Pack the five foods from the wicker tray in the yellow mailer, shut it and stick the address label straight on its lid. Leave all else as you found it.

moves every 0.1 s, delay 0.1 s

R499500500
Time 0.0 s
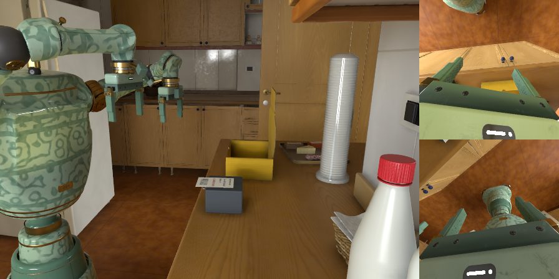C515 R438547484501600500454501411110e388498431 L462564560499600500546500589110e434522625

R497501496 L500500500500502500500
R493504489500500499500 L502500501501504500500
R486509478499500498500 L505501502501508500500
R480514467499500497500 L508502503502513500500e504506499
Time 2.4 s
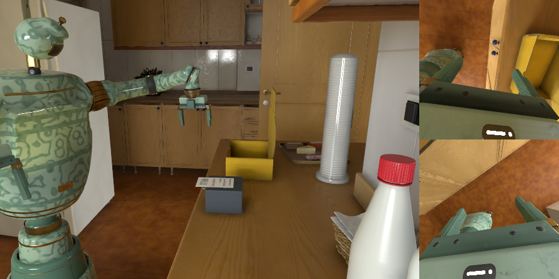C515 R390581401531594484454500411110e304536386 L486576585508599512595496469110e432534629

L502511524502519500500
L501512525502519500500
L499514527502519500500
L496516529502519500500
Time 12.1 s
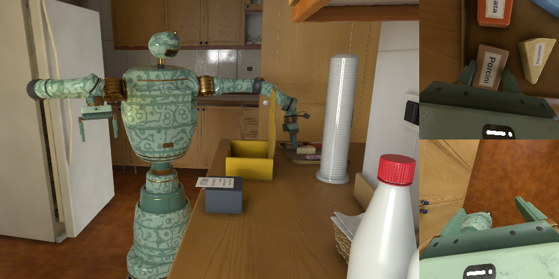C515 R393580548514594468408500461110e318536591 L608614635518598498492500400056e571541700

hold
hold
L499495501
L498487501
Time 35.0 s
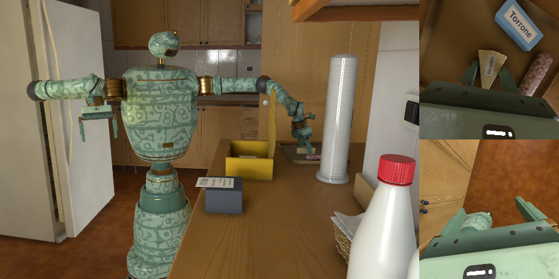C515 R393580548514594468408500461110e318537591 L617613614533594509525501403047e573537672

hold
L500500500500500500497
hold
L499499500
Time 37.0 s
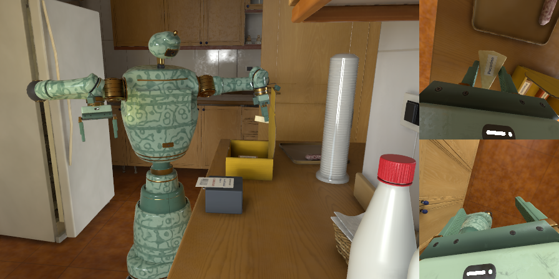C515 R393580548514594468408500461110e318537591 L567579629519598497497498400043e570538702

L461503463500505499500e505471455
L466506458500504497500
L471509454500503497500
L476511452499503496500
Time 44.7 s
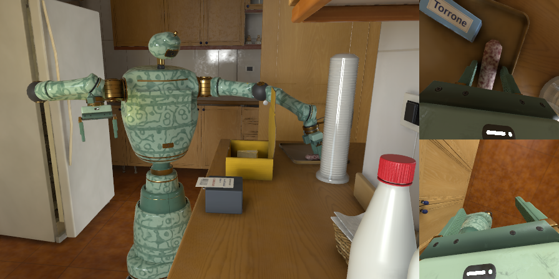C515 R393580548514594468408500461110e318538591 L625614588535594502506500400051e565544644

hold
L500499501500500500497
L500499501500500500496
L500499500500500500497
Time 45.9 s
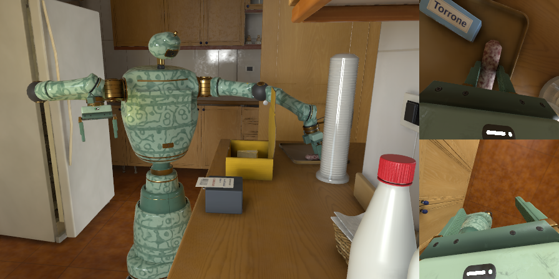C515 R393580548514594468408500461110e318538591 L625614588535594502506500400036e565544644

hold
L500500501500500500497
hold
L499496501
L497488500
L495477501
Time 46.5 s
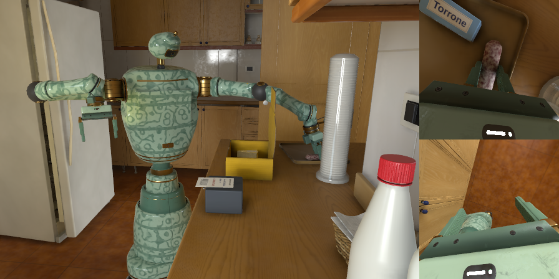C515 R393581548514594468408500461110e318538591 L625613588535594502506500400034e565544644

L493467503499500501500
L493458508499501501500e508475521
L494453514497502501500e510473531
L493451519496502502500e510475536
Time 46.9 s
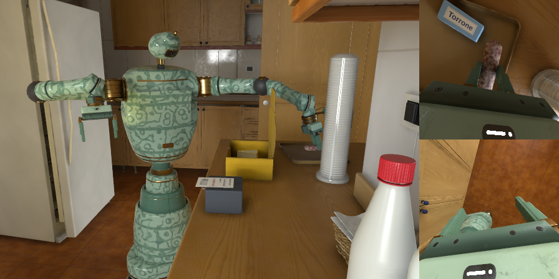C515 R393581548514594468408500461110e318538591 L622601589534594501506499400034e568536651

L491451522496502502500
L488450521497503502500
L484452520497503502500
L479454520497502502500
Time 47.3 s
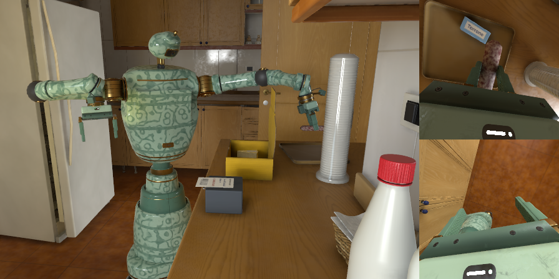C515 R393581548514594468408500461110e318538591 L618580597532595495502494400034e571527667

L475455520497502501500
L471457519497502501500
L467459517497502502500
L463463515497503502500e497490520
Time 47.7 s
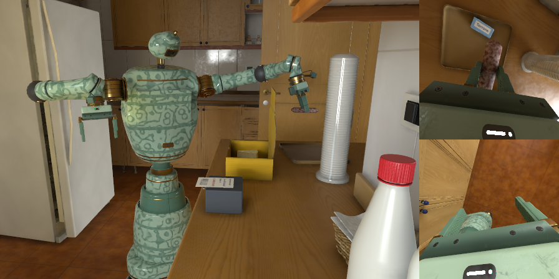C515 R393580548514594468408500461110e318538591 L608561605530595489499488401034e572523680

L458467513498503501500
L454471511499502501500
L451476507499502501500
L449483503499502501500
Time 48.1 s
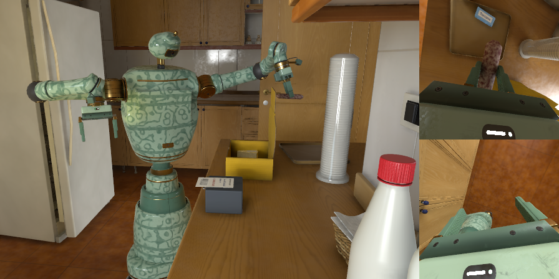C515 R393580548514594468408500461110e318538591 L591547611529594484496484401034e570520688

L446489499500502501500
L446496494501502500500
L447503489501502500500
L450511484501502500500
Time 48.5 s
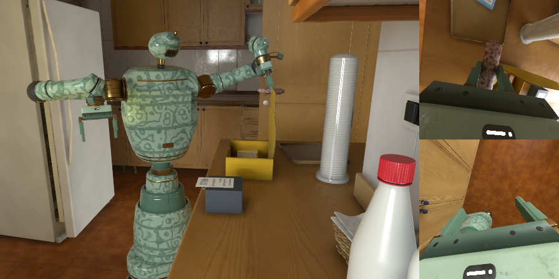C515 R393580548514594468408500461110e318538591 L569542610529594482493484402034e569514687

L454517479502502500500
L458524474503501500500
L464529470503501500500
L472532467503502499500
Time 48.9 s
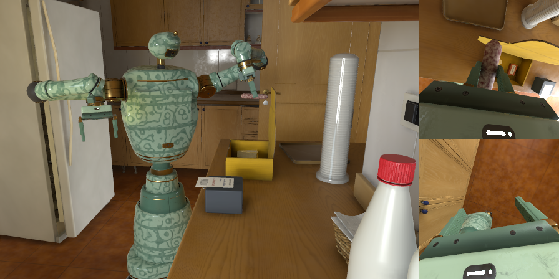C515 R393580548514594468408500461110e318538591 L550549602530594484491487401034e566507675

L478535465503502499500
L484537464503501499500
L489538463503501499500
L494539462503502499500
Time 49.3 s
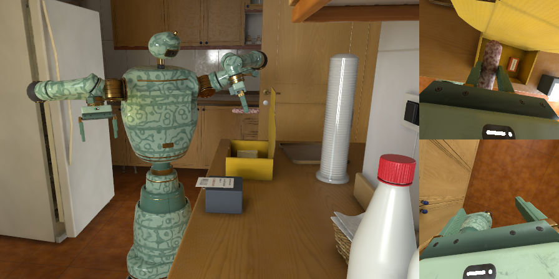C515 R393580548514594468408500461110e318538591 L540563588531594489489492401034e562507655

L499539462503502499500
L502538463503501499500
L504536466503501499500
L504530472
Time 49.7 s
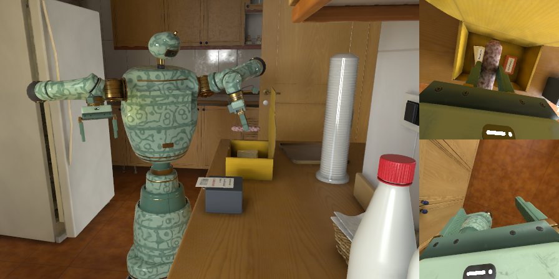C515 R393580548514594468408500461110e318538591 L540580572533594494487498401034e557515638

L503522479501501500500
L502512488
L500505495
hold
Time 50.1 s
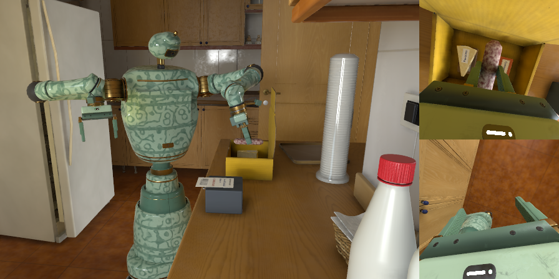C515 R393581548514594468408500461110e318538591 L541589563533594496486501401034e553522630

hold
hold
L502508500
L503518500500500499500
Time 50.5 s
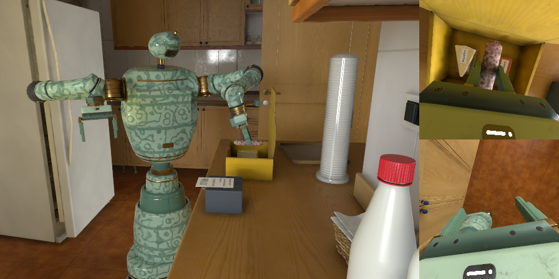C515 R393581548514594468408500461110e318538591 L541590562533594495486500401034e553523630

L505530500
L506538500
L506540500
L504536500
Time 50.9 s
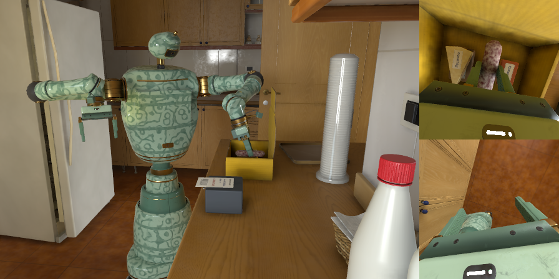C515 R393581548514594468408500461110e318538591 L543604562534594495486500401034e553530628

L502527500
L500518501
L500508501
hold
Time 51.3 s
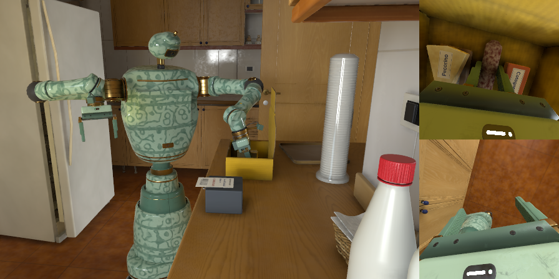C515 R393580548514594468408500461110e318538591 L544614562534594495486500401034e553537627

hold
L500500500
hold
L500501500500500500510
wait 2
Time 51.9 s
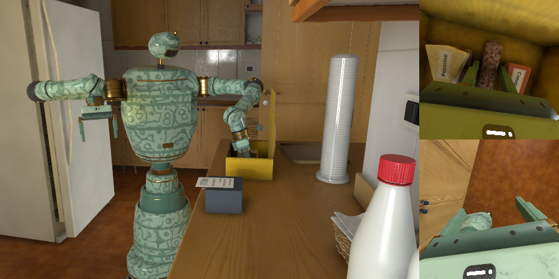C515 R393581548514594468408500461110e318538591 L544615562534594495486500401044e553538627

hold
L500494501
L500486501
L500474500
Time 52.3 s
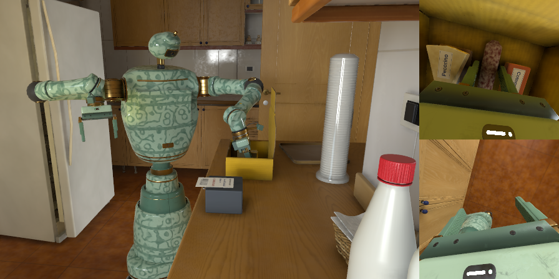C515 R393581548514594468408500461110e318538591 L544613562534594495486500401044e553537627

L499461501
L498452506
L497451515
L496455526
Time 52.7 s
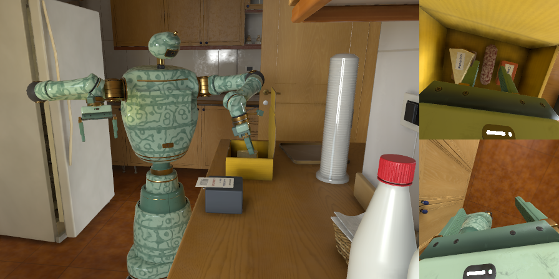C515 R393581548514594468408500461110e318538591 L544597564534594495486500401044e554529630

L495463538
L496470547501501500500
L499474551
L504475552
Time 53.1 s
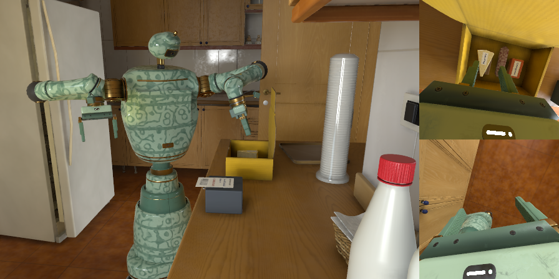C515 R393581548514594468408500461110e318538591 L542581580534594494485500401044e560518642

L509478552501501500500
L514482552
L520485551502501500500
L526488549
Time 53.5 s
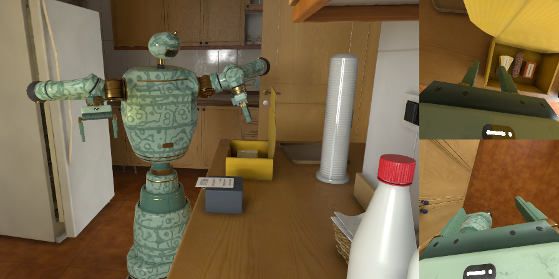C515 R393581548514594468408500461110e318538591 L546572602534594494483499401044e567514662

L533492546501501499500
L539496542
L545500537501501498500
L549505529501502498500
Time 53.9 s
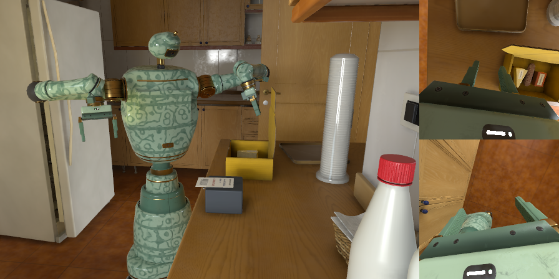C515 R393580548514594468408500461110e318538591 L561569620534594493481500402044e571523686

L552509522
L554511515501501498500
L555514508500501497500
L555516502
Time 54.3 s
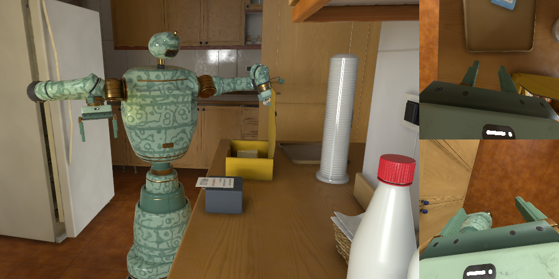C515 R393580548514594468408500461110e318538591 L582573628536593492479500402044e570537701

L555517497500501498500
L554518491500501498500
L552518487499501497500
L551519484
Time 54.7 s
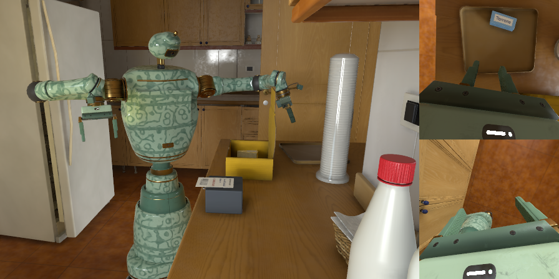C515 R393580548514594468408500461110e318538591 L605580625538592492477501403044e570538701

L550520481499501498500
L548519478499501498500e505488466
L545518477499501497500e504490462
L537515480499501497500e502494464
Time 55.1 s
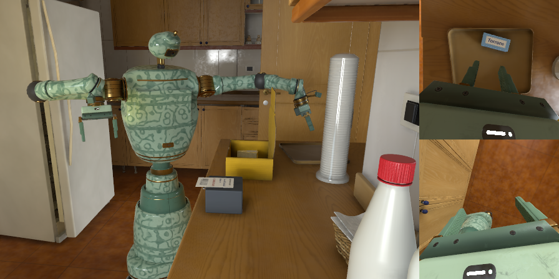C515 R393580548514594468408500461110e318538591 L625588617539592491476500403044e573534690

L527512485499501498500
L516506491
L507502497
L502500500
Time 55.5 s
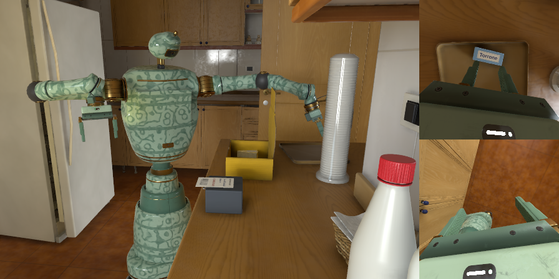C515 R393580548514594468408500461110e318538591 L635593611541591490475500403044e573533677

hold
hold
hold
L500500501500500500540
L500500501500500500540
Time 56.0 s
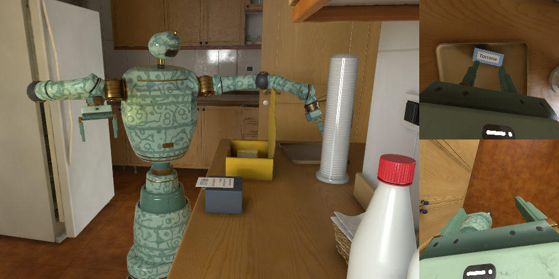C515 R393580548514594468408500461110e318538591 L636593611541591489475500403045e573533677

L500499500500500500540
L500499500500500500526
hold
hold
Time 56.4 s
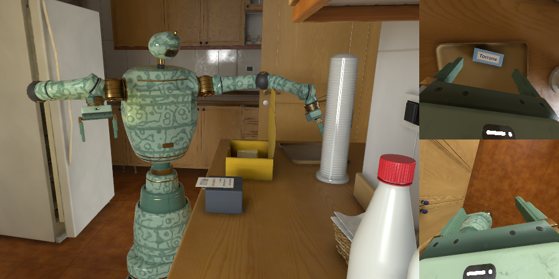C515 R393581548514594468408500461110e318538591 L636593611541591489475500403109e573533677

L500501500
L502508500
L505516499
L508525498
L510531497
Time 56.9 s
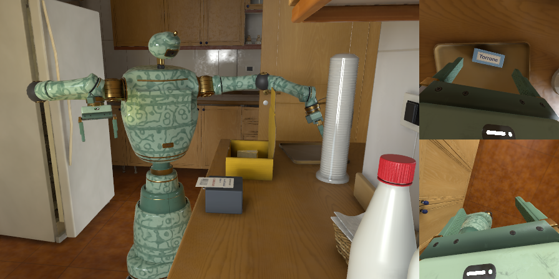C515 R393580548514594468408500461110e318538591 L637596611541591489475500403109e573534676

L510531497
L509527498
L507521498
L506516499
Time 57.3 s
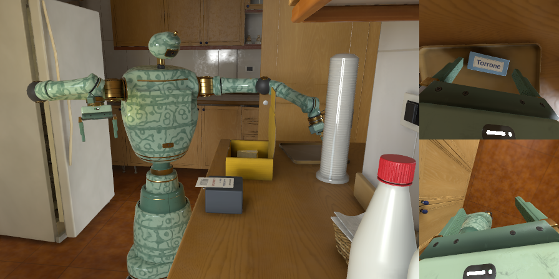C515 R393580548514594468408500461110e318538591 L641609610541591490475500403109e573539669

L503509499
L501503500
hold
hold
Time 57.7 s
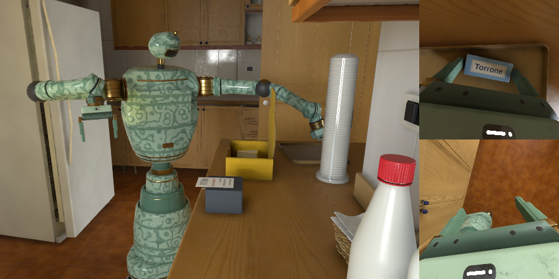C515 R393580548514594468408500461110e318538591 L642614610541591489475500403109e572542666

L500499500500501500497
hold
L500499501500500500497
hold
L499500500500500500497
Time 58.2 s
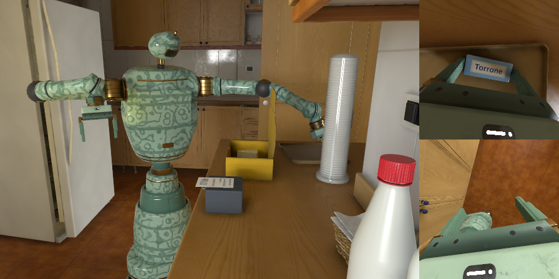C515 R393580548514594468408500461110e318538591 L643614610541591489475500403104e572542666

hold
L500500500500500500497
L500499501
L500499501500500500497
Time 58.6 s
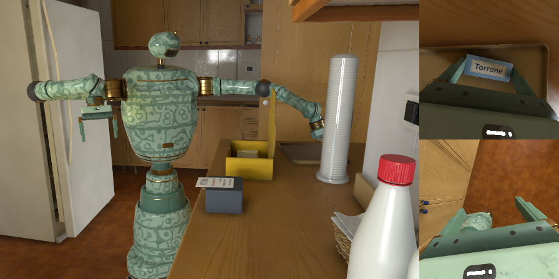C515 R393581548514594468408500461110e318538591 L642614610541591489475500403098e572542666

hold
L500500500500500500497
hold
hold
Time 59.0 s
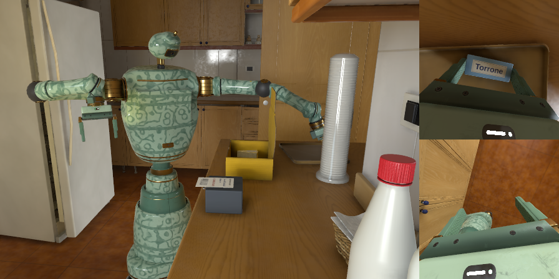C515 R393580548514594468408500461110e318538591 L642614610541591489475500403094e572542666

hold
L499495500500500500497
L497488501500500500496
L492478504500500500508e502485515
L485470510500500501500e503481525
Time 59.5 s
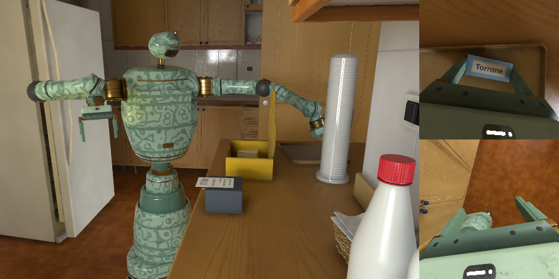C515 R393581548514594468408500461110e318538591 L642612610541591489475500403092e573541667

L475470518501500503508
L466477528501501505500
L460482534501501506500
L457483534501501507500
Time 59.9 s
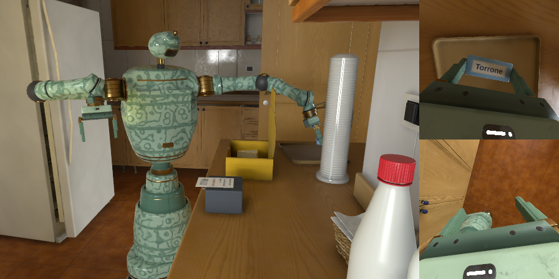C515 R393581548514594468408500461110e318538591 L632600617538592489474500403093e573535683

L455483532501500508500
L453483529502500508500
L452483526502500507500
L450483522502501507500
